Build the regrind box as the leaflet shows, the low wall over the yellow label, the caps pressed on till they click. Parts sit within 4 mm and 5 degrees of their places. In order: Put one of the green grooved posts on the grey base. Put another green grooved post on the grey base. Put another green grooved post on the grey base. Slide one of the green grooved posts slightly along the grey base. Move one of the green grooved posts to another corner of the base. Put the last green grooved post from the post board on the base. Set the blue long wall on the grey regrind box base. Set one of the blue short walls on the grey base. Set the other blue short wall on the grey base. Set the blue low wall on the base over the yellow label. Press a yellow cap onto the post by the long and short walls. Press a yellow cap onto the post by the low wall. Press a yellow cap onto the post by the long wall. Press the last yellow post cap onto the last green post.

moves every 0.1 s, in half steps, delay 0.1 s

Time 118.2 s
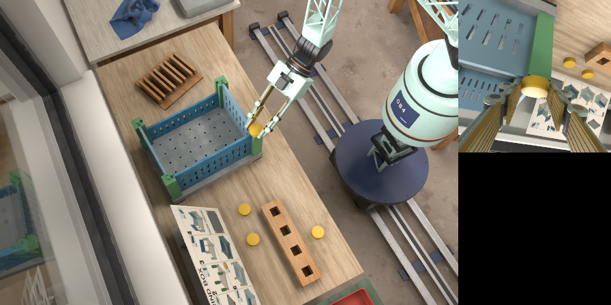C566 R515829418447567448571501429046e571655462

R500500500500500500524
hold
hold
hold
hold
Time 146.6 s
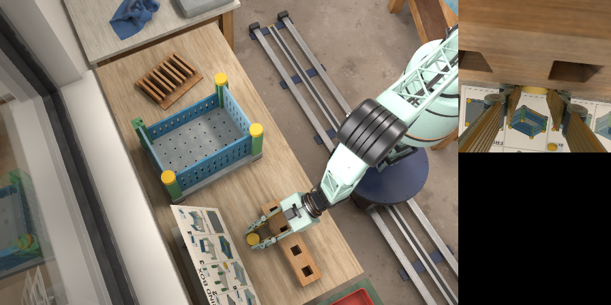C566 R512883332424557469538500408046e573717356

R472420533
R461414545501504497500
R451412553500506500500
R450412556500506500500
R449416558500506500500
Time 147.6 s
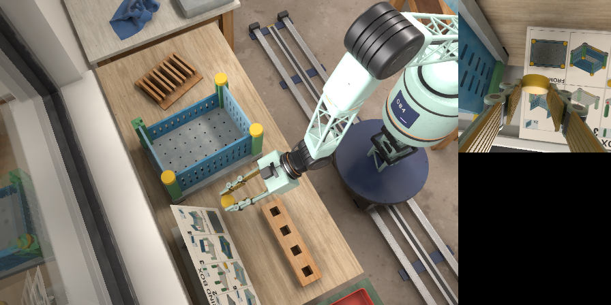C566 R489841358422558475530500405046e573678389

R435434566500508500500
R432438567501508502500
R426446570501508502500
R423454572501508502500
R421464573500508500500
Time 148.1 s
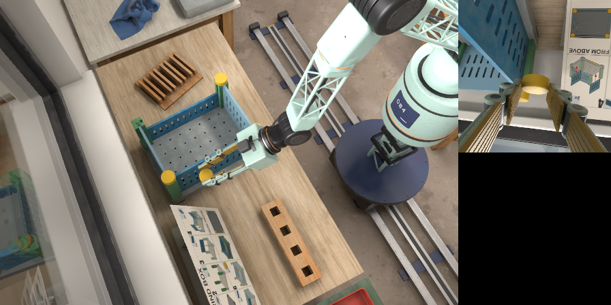C566 R471826376421558480524500403046e573666408

R418472572500506500500
R414482572499506503500
R412490573499506503500
R412496573499506503500
R412498573501506502500
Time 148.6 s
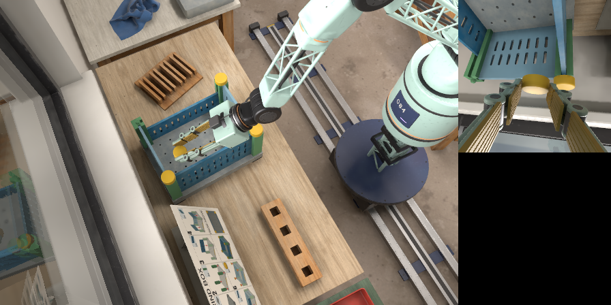C566 R448820395420558484519500402046e568665423

R412500573501506502500
R414502572501506502500
R412502573499506503500
R412502573499506503500
R414502572
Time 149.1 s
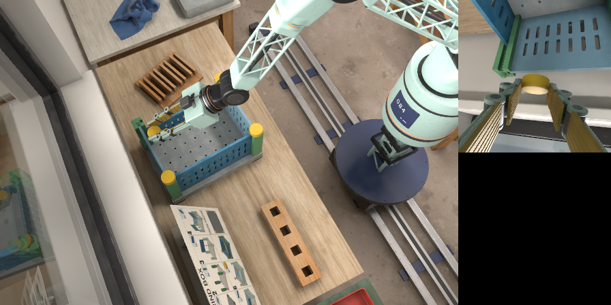C566 R423820416420558489514500401046e556674438

R418506568
R437514553499502503500
R461522534
R482516514
hold
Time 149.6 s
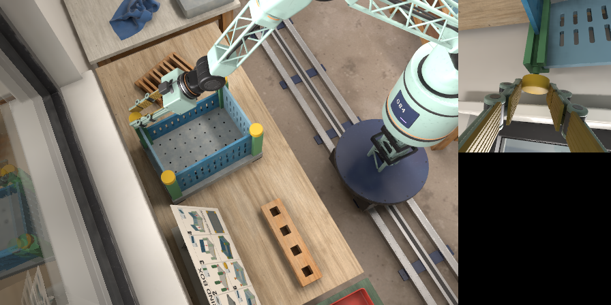C566 R408824428419558489513499401046e549682446

hold
hold
R501506497502500499500
R503510496501500497500
R501516497501500497500
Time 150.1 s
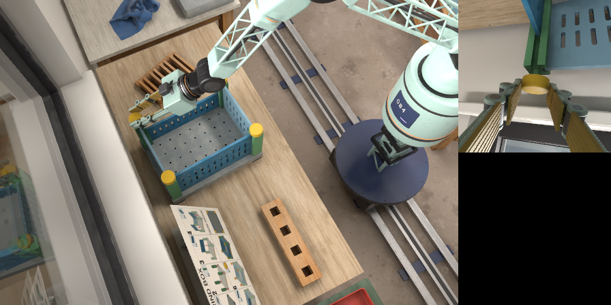C566 R409825427419558490513500401046e549682445

R499516498
R500516500
R500516500
R502518499
R500518500
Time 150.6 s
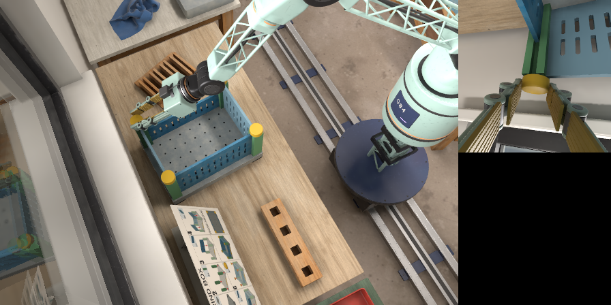C566 R409828427420558490513500401046e548684445

R502522499
R500528500
R502528499
R502524499
R501510497
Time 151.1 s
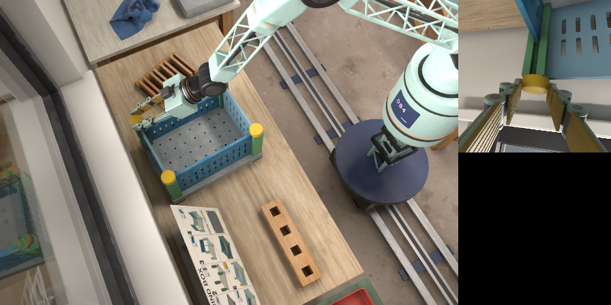C566 R409829427418557490512500401046e547686445

R501498497
R501496497
hold
R500496500
hold
hold
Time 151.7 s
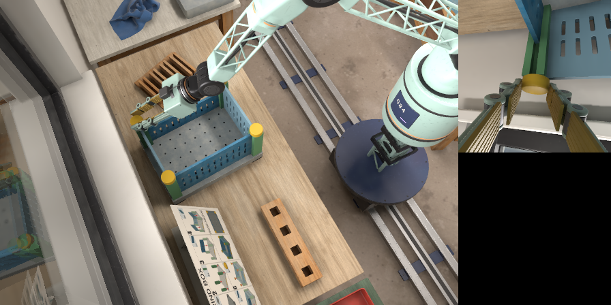C566 R409829427420559490512500401046e547685444

R500496500500500500524
hold
hold
hold
hold
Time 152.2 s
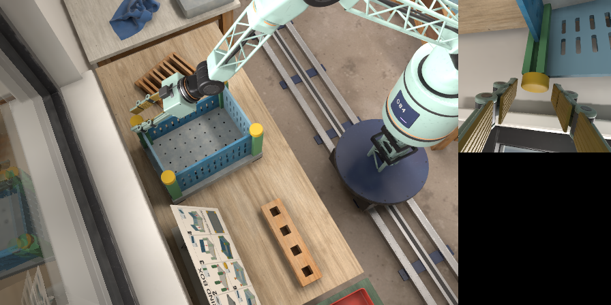C566 R409828427420559490513500401070e548684445

hold
hold
hold
R504470500500500500530
R510438502
R524414503
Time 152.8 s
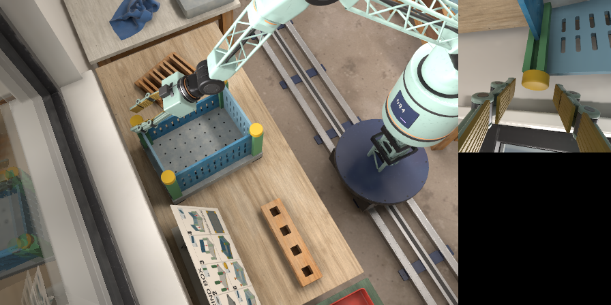C566 R409824427420559490513500401070e548683445

R534414505
R546418505
R557424506
R560440507
R551458507
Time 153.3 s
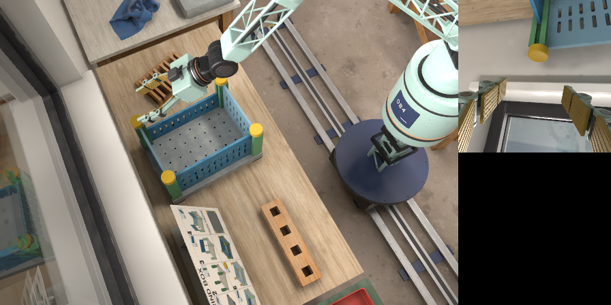C566 R421803428419558490512500401100e562665446

R531476504
hold
hold
hold
hold
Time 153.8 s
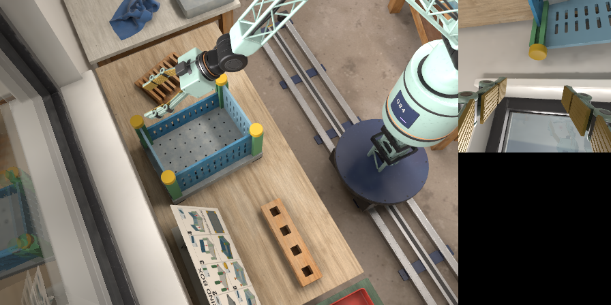C566 R426799429420559490512500401100e569658447

hold
hold
hold
hold
hold
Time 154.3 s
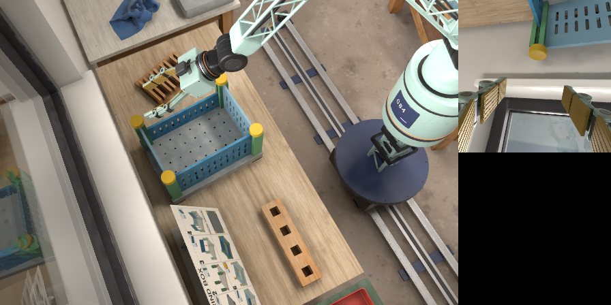C566 R426799429420559490513500401100e569658447

hold
hold
hold
hold
hold
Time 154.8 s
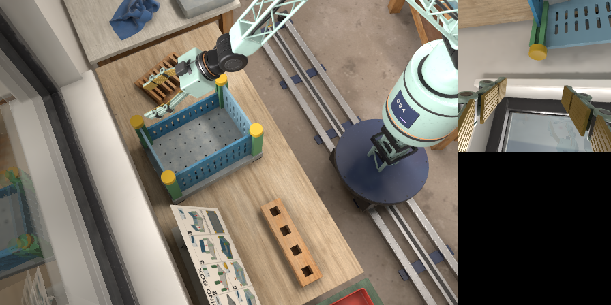C566 R426799429420559490513500401100e569658447

done
